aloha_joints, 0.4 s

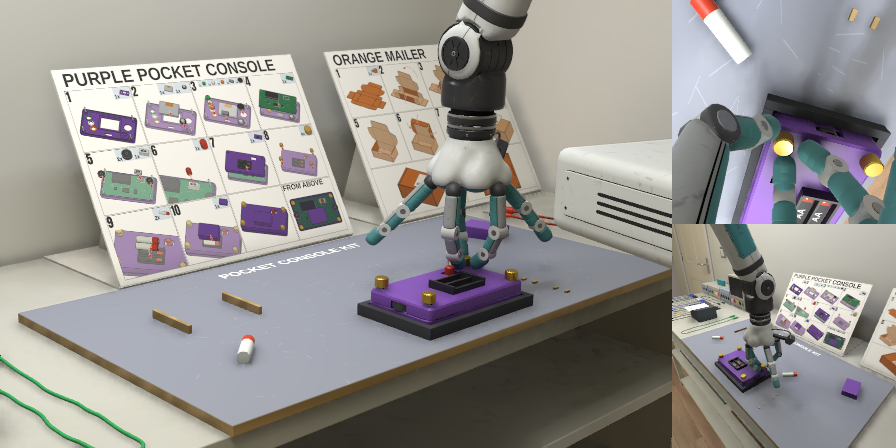R joints -17 25 129 0 26 -142, 443 117 60, 0 0 -100, -93 36 0, 21, tips 0 -18 146, 113 -37 129, 11 15 147, -11 15 147, -111 -36 131. Torso joints 709. Base. Camera -617 859 424, 86 -45 -25, -46 -89 2
[-0.295, 0.443, 2.244, -0.004, 0.454, -2.474, 0.13, 0.000, -0.018, 0.146, 0.113, -0.037, 0.129, 0.011, 0.015, 0.147, -0.011, 0.015, 0.147, -0.111, -0.036, 0.131, 0.709, 0.000, 0.000, 0.000]

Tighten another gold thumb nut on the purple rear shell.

[-0.289, 0.441, 2.246, 0.015, 0.450, -2.228, 0.00, 0.000, -0.010, 0.146, 0.113, -0.037, 0.129, 0.006, 0.008, 0.147, -0.006, 0.008, 0.147, -0.112, -0.036, 0.130, 0.709, 0.000, 0.000, 0.000]
